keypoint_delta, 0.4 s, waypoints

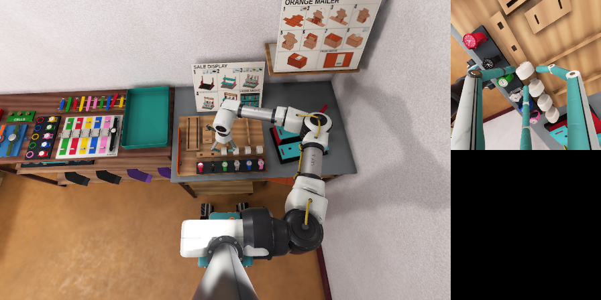R -11 1048 418, -1 100 0, 84 1 54, 53, tips 0 -33 199, 28 17 200, -28 17 200. Base. Camera 1154, 0 93 36, 100 0 0

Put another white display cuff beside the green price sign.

R501547499497500498505499503t500500500i500500500m500500500 B500500500
